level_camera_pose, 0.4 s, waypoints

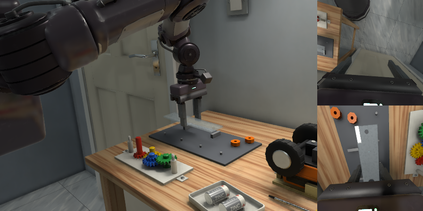R 72 312 893, 1 100 1, -80 1 -60, 50. L -278 81 1152, 0 100 0, -76 0 65, 110. Base. Camera 373, -3 28 96, 100 9 0
R518578473501600501420501440050 L430520538500600500424500565110 B500500500

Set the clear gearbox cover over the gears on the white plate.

R492571445500600500422500437045
